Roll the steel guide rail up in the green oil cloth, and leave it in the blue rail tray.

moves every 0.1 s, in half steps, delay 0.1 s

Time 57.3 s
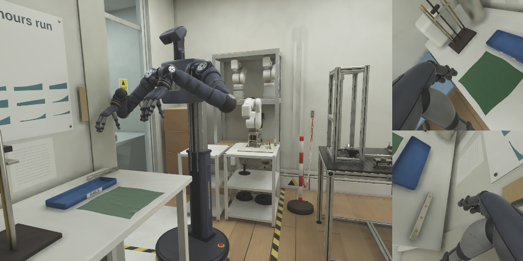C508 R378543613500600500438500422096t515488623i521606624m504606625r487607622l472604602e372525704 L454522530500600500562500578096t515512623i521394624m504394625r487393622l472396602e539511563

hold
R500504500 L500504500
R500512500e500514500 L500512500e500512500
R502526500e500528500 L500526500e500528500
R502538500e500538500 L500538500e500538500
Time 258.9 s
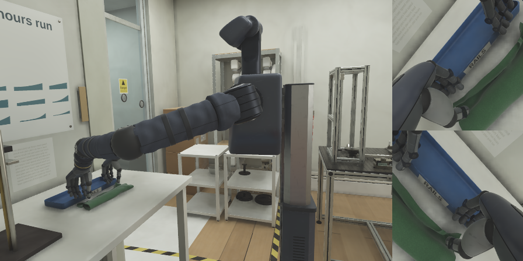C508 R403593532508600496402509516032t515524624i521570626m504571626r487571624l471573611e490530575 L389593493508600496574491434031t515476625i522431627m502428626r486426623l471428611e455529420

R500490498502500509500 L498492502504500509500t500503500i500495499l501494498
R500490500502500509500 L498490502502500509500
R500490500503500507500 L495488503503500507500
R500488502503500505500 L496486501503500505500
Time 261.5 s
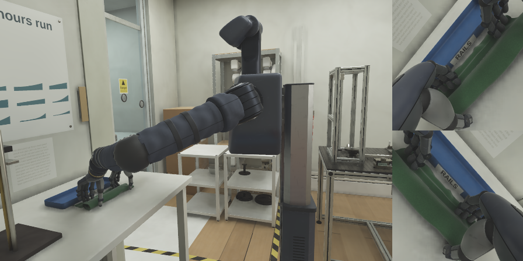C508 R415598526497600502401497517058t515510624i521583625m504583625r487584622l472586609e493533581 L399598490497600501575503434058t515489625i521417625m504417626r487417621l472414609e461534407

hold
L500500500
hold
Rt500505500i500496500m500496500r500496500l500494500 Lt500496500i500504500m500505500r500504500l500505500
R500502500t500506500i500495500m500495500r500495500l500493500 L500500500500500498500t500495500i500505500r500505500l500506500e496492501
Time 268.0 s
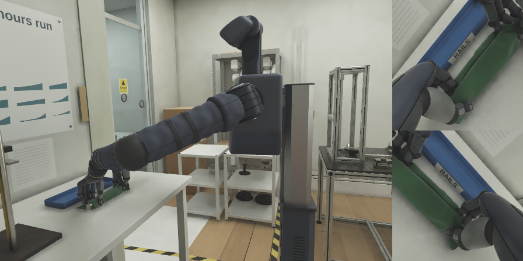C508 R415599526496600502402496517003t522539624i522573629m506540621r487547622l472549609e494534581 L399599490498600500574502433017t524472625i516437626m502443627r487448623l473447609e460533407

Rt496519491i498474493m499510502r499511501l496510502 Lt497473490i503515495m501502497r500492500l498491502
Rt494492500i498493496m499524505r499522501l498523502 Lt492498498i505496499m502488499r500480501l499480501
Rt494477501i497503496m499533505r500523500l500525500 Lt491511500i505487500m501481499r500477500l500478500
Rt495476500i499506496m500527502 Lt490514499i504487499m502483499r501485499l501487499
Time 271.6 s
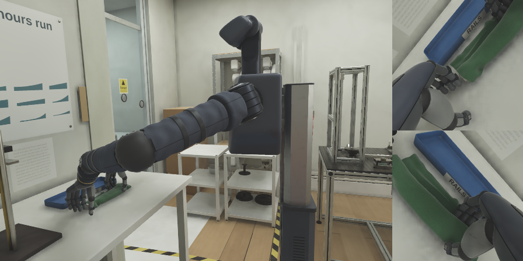C508 R411598519502600499401502516046t515517625i521577625m504577625r488578622l472580609e490533573 L399598470500600500575500434047t515484624i521422625m504422625r487422621l472420609e466529394

L504502509
R500504498 L504500511
L505500513
L505500513
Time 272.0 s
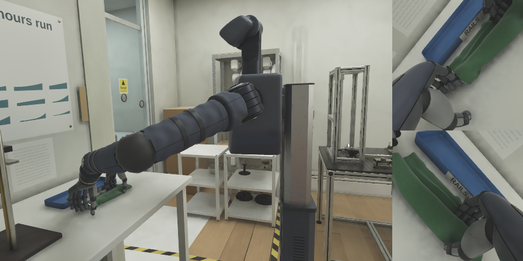C508 R411600519501600499401501517046t515517625i521577625m504577625r488578622l472580609e490534573 L399598472499600500575500434046t515484624i521423625m504422625r487422621l472420609e465530395

L505500513
L505500513
L505500513
L505500513
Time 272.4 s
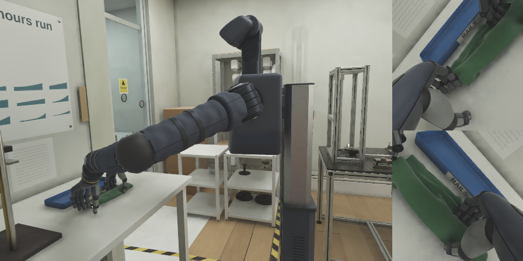C508 R411600519501600499401501517046t515517625i521577625m504577625r488578622l472580609e490534573 L400598475499600500575500434046t515484624i521423625m504422625r487422621l472420609e465531396

Ri500501500 L504500511
L502500509
L501500504
Rm499501501
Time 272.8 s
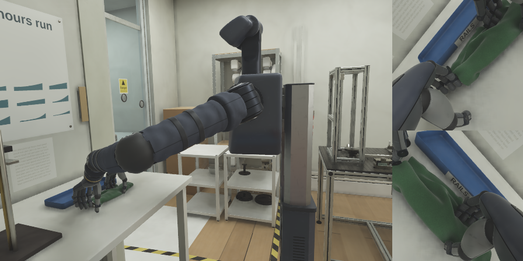C508 R411600519501600499401501517046t515517625i521577625m504577625r488578622l472580609e490534573 L401598477500600500575500434046t515484624i521423625m504422625r487422621l472420609e465531397

hold
hold
Li500499500
hold
hold
Rm500501501
hold
Rm501501500
R502504502
hold
Ri500499500
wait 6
L495496493504502499500i500500501
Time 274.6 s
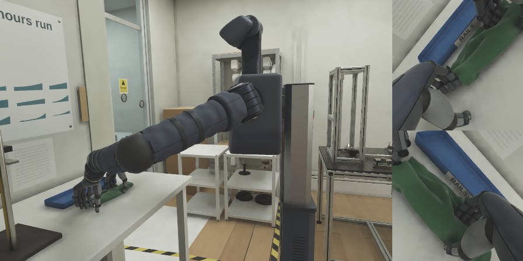C508 R411600519501600499401501517046t515517625i521577625m504578625r488578622l472580609e490534573 L401598477499600500575500434046t515484624i521422625m504422625r487422621l472420609e464531397

Rm499500501 L491490484509504498500
L487486483518506500500i500501500
L486484489529508500500
Rm500501501 L483488494533510499500
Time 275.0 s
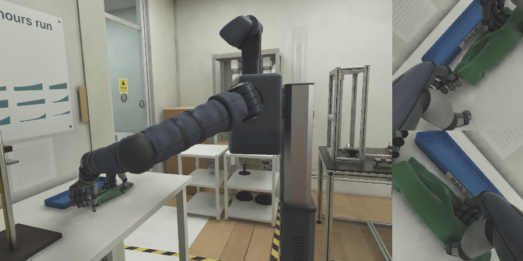C508 R411600519501600499401501516045t515517625i521577625m504577625r488578622l472580609e490534573 L400596475500600507573505432046t515484624i521423626m504422625r487422621l472420609e466531394

L480490500535512499500
L478494506535510499500
Rm500501500 L477498512535510499500
L481500514535512501500
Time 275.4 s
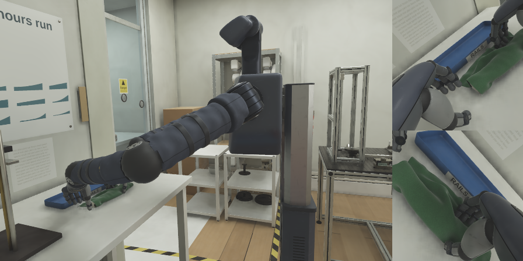C508 R411599519501600499401501516045t515517625i521577625m504577626r488578622l472580609e490534573 L395594476503594535567524430046t515484624i521423626m504422625r487422621l472420609e469536393

L483504515536512501500
L485506515537510499500
L487508514535510499500
Ri500501500 L491506513533512501500
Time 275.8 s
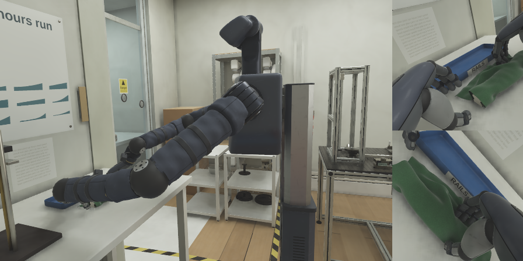C508 R411600519501600499401501516045t515517625i521577625m504577625r488578622l472580609e490534573 L392594479507581558562542434046t515484624i521423626m504422625r487422621l472420609e471548401

L496508511533512501500
L500506512527508499500
Rm501501501 L502504511520506500500
L503502507
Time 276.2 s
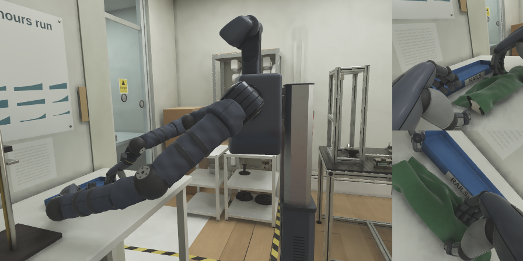C508 R411600519501600499401501516046t515517625i521577625m504577625r488578622l472580609e490534573 L391595482512566574557556440046t515484624i521423626m504422625r487422621l472420609e469554413

hold
L500500500500500500500
hold
R500504500500500500500m500501500
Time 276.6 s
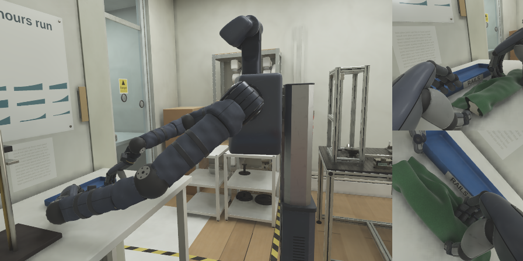C508 R411600519501600499401501517046t515517625i521578625m505577625r488578622l472580609e490534573 L392595483512564576556558441046t515484624i521423626m504422625r487422621l472420609e469555416

R500504500501500504500 L501498506
R500504502503500507500m499501500 L502498513
R500504502503500505500 L503500513
L503500513
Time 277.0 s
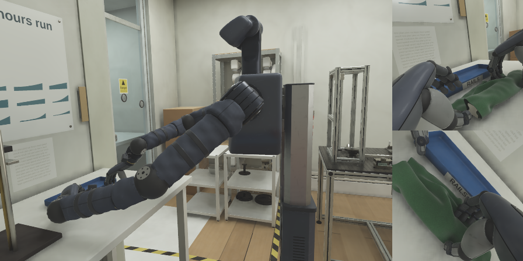C508 R411600519498600501401498517047t515516625i521578625m504578625r488578622l472580609e491535573 L392594485512564576556558441046t515484624i521423626m504422625r487422621l472420609e469555416

L503500513
Rm500499500 L505500513e502500492
L505500513
L503500513
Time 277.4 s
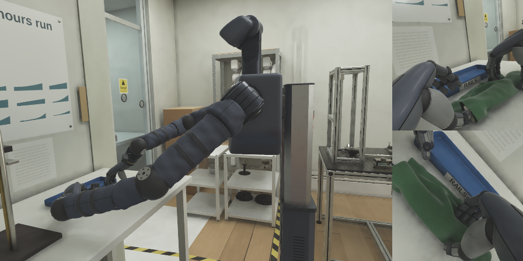C508 R411600519498600501401498516047t515516625i521578625m504578625r488578622l472580609e491535573 L393594487512564576556558441046t515484624i521423626m504422625r487422621l472420609e470556416

L505502515
L505502515t501499501
L505502513
Rt499501500 L504502511
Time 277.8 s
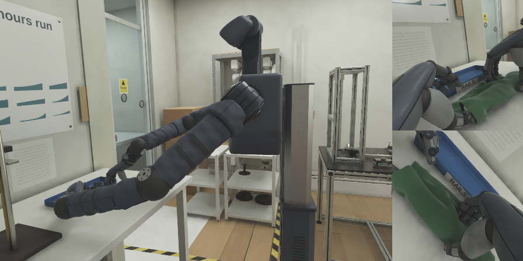C508 R411600519498600501401498516046t515516625i521578625m504577625r488578622l472580609e491535573 L394594490512564576556558441046t515484624i521423626m504422625r487422621l472420609e470556416

L502500509
L501500506
hold
hold
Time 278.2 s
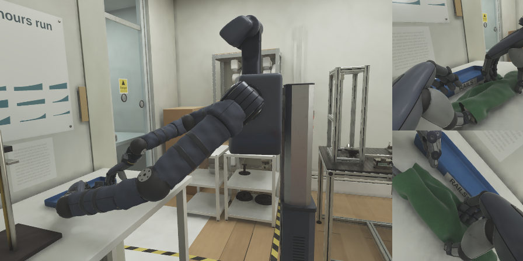C508 R411600519498600501401498517046t515516624i521578625m504577625r488578622l472580609e491535573 L395594491513564576556558441046t515484625i521423626m504422625r487422621l472420609e470557416

hold
Lt501499499
hold
L497500504
Rt499501499 Lt501498500
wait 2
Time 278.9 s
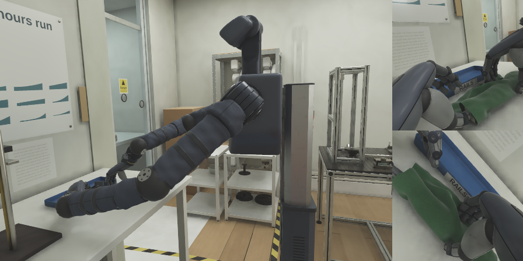C508 R411600519498600501401498517047t515516624i521578625m504577625r488578622l472580609e491535573 L394594491513564576556558441046t515484624i521423626m504422625r487422621l472420609e470557416

hold
Rt499502500
Rt499502501
hold
hold
R500504502 L500502502
Lt501499500
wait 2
Lt501500500
hold
Rt500502500i500499500m500499500r500499500l500498500
Rt500506500i500495500m500495500r500495500l500494500
R500500502
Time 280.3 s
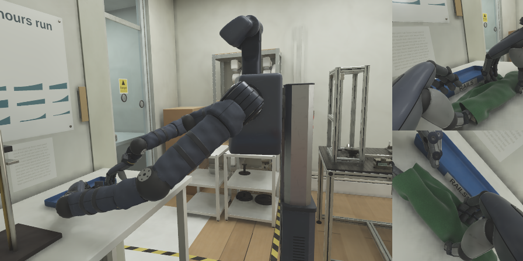C508 R411600519498600501401498517046t515516625i521577625m504577625r488578622l472579609e491535573 L394594492512564576556558441045t515483624i521423626m504422625r487422621l472420609e470557416

Ri500495500m500495500r500495500l500494500
R500500502t500505500i500495500m500495500r500495500l500495500 Lt501500501
Rt500505500i500495500m500495500r500495500l500495500
Rt500506500i500495500m500495500r500495500l500495500
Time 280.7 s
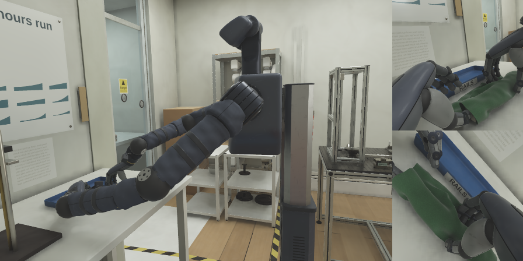C508 R411599519498600501401498517034t515521625i521571625m504570625r488571622l472572609e491535573 L394595492513564576556558441046t515484624i521423626m504422625r487422621l472420609e470557416

Rt500506500i500495500m500495500r500495500l500495500 Lt501500500
Rt500506500i500495500m500495500r500495500l500495500
Rt500506500i500494500m500495500r500495500l500495500
Rt500507499i500493500m500495500r500495500l500495500
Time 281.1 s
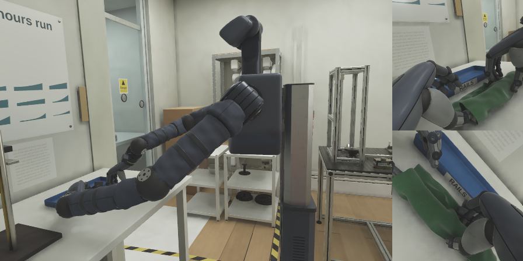C508 R411599519498600501401497517024t515526625i521567626m504564625r488564622l472565609e491535573 L394594492513564576556558441046t515484625i521423626m504422625r487422621l472420609e470557416

Rt500504499i500497499m500494500r500495500l500495500
Rm500493499r500494500l500495500 Lt500500499
Rt500507499i500494499m501497499r500495500 L502500502
Rt500512498i500492499m501497498 L503500507
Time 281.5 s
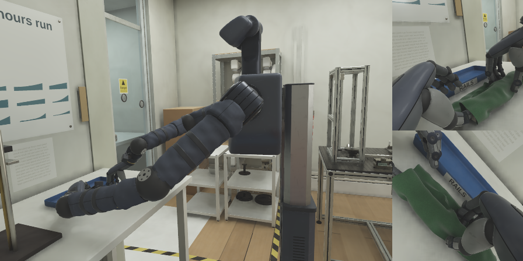C508 R411599519497600501401497517023t515525626i521565626m503561627r488558622l472559609e491535573 L394595492513564576556558441046t516484625i521423626m504422625r487422621l472420609e470557416

Rt501517496i500490498m501496498 L504500509
Rt501519495i500489497m500495498r500497499l500499500 L506500511
Rm500495498 L505502513
Ri499489497 L507502518
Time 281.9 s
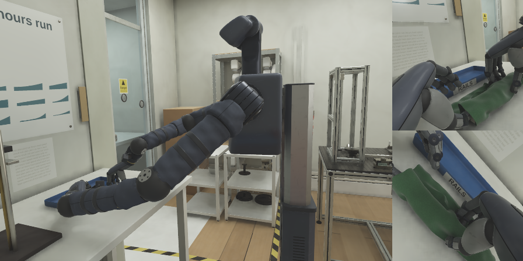C508 R411599520498600501401497517023t515525626i521564627m504561626r487557623l472557609e491535574 L395594493512564575556558441047t513485624i521423626m504422625r487422621l472420609e471557416

L509502518t503497501
Rr501496498 L507502518t504497501
L505502515t505496501
L505502513
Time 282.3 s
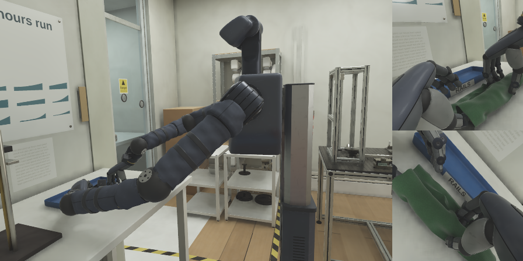C508 R411599520498600501401497517023t515525626i521564626m504561626r487557622l472556609e491535574 L396594495512565575556558441048t512486624i521423626m504422625r487422621l472420609e471557416

Rr500497499 L504502511t506496500
L504502509t506495500
hold
Lt506495500
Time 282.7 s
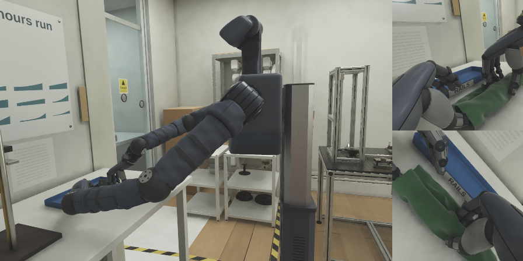C508 R411599520498600502401498517023t515525626i521564626m504561626r487557622l472556609e491535574 L396594496512565575556558441047t513485625i521423626m504422625r487422621l472420609e471558416

hold
Rt501518495i500491497m500496498r501498499l500501501 L501500504t507501500i500494500m500494500r500494500l501495500
Rt500507498i500500499m500505500r500508500l499510502 L497500495t507502500
Rt500493499i500513500m500515500r500519500l499519502 L493498484t506503500i500495500l500496500
Rt500485499i500518499m500520499r500523500l500522500 L488496477t503502500
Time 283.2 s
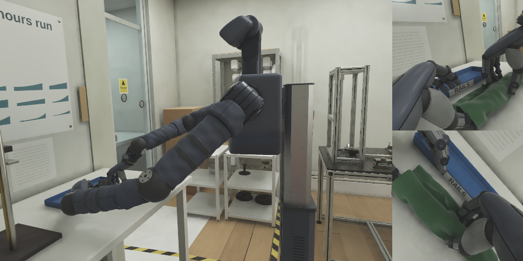C508 R411599520498600501401498517024t515526625i521566626m504564626r487562622l471563611e491535574 L396594495513564575556558441054t519487625i521418626m504417625r487417621l473415609e471558416

Rt500483499i500516499m500516499l500515499 L487492473t498502500
Rt500487499r500509499l502511498 L489490473t496502500
Rt500496500i500502500m500503500l501506499 L493490476496498499500t496501500
R500498500t500500501 L500490490490496500500
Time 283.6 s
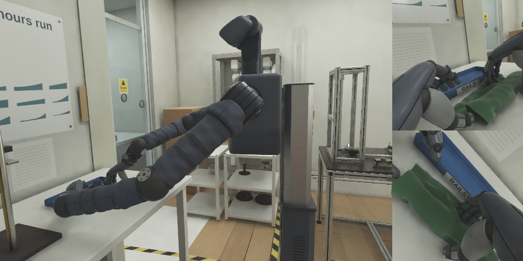C508 R411600519498600501401497517060t515509624i521583625m504583625r487583622l472584610e491535573 L393593489512564575556558441057t517489625i521417626m504417625r487416621l472414609e470556415

R500494500 L506488499482494500500e503480454
R500492500t500502500 L510484502473492501500e499468443
R502488500t500501500e497490504 L512482502467490499500
R502482500e497484505 L513482505467490499500
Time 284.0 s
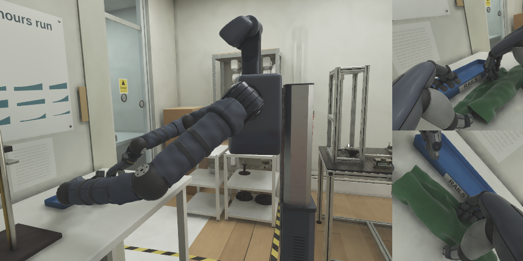C508 R411598519498600501401497517058t515510625i521583625m504583625r487584621l472586610e491535574 L394591488509576565559548435058t516489625i521417626m504417625r487416621l472414609e470552407

R500472502 L513484507467490501500
R500464502 L514488513467488501500
R504462511500498500500 L514490521469488502500
R512466529500494500500 L517494526469488502500
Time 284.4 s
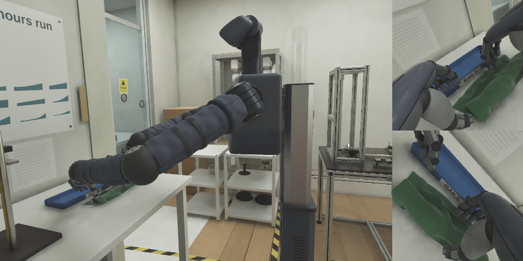C508 R411592520497600501401497516058t515510625i521583625m504583625r487584621l472586610e490531575 L397588490504589545565532431058t516489625i521417626m504417625r487416621l472414609e467539398

R521476545500492500500 L519496528467488501500
R525488558500490500500 L520496531467488501500
R523500556500490500500e530490555 L518498530469486502500
R517518538500492500500 L514500529469486502500
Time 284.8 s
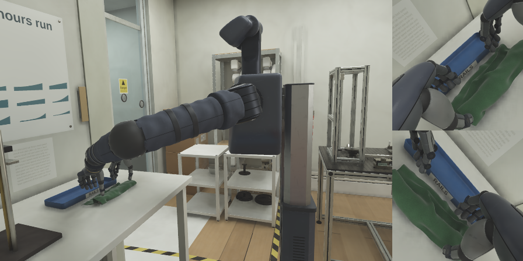C508 R415588530497600501401497510058t515510625i521583625m504583625r487584621l472586610e494528585 L401588495499597522570517431058t516489625i521417626m504417625r487416621l472414609e460524401

R511530518500494500500 L511506525471486502500e478486547
R505536507 L508518520477490501500
R500534502 L505528513484494501500
R498530500 L505534507
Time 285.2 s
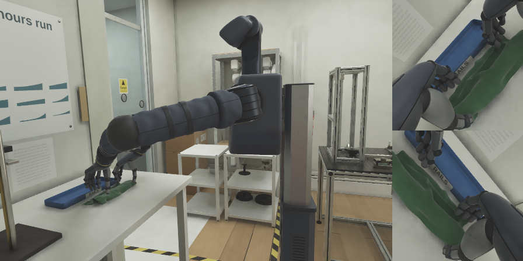C508 R417594534497600501400497507058t515510625i521583625m504583625r487584621l472586610e498530590 L403590499497600504576505435058t516489625i521417626m504417625r487416621l472414609e456521410

R500526500 L504534503
R502520500 L502530498
R500512498 L500522498
L500518500
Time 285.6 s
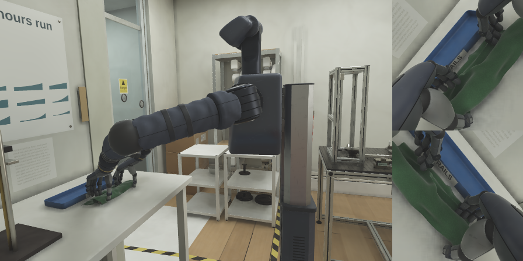C508 R417599534497600501400497507058t515510625i521583625m504583625r487584621l472586610e498533589 L403597500497600501576503436058t516489625i521417626m504417625r487416621l472414609e456525413

L500512502
hold
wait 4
L500500498
hold
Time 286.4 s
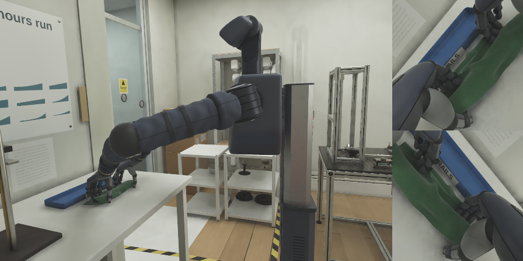C508 R417599534497600501400497507058t515510625i521583625m504583625r487584621l472586610e498533589 L403599500497600502576503436058t516489625i521417626m504417625r487416621l472414609e456526414

hold
hold
R500500500502500502500t500505500i500495500m500495500r500495500l500497500 L502500500500500502500t499496500i500504500m500505501r500505500l500504500
R502500500501500504500 L502500500501500504500m500505501
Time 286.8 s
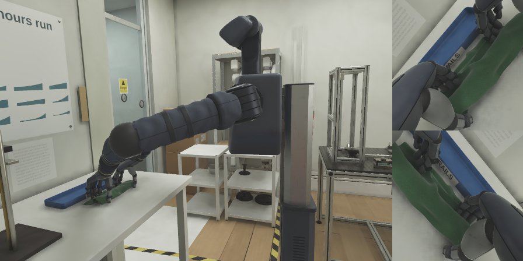C508 R417599534497600501400497507058t515510625i521583625m504583625r487583621l472585610e498533589 L403599500497600502576504436057t516489625i521417626m504417625r487416621l472414609e456526414

R502502500i500495500m500495500r500495500l500497499 Lt500496500i500504500m500505500r500505500l500504500
Rt500504500i500495500m500495500r500495500l500497499 Lt500496500i500505500m500506500r500505500l500504500
Rt500504500i500495500m500495500r500495500l500496500 Lt500496500i500505500m500506500r500505500l500504500
Rt500504500i500495500m500495500r500495500l500494500 Lt500496500i500506500m500506500r500505500l500504500
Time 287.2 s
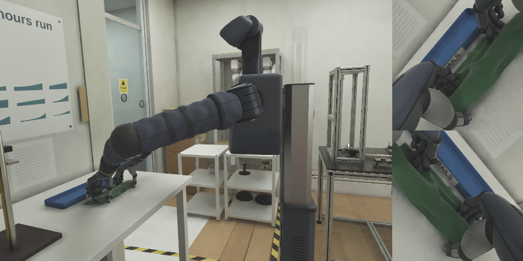C508 R417599534495600502400495507047t515514625i521576625m504575625r487576622l473580609e499534589 L403599500495600502576505436045t515484625i521423626m504424626r487424621l472421609e456527413

Rt500505500i500495500m500495500r500495500l500494500 Lt500495500i500506500m500506500r500505500l500504500
Rt500505500i500495500m500495500r500495500l500495500 Lt500495500i500506500m500506500r500505500l500504500
Rt500506500i500494500m500495500r500495500l500495500 Lt500495500i500506500m500506500r500505500l500504500
Rt500506500i500494500m500495500r500495500l500495500 Lt500494500i500506500m500506500r500505500l500504500
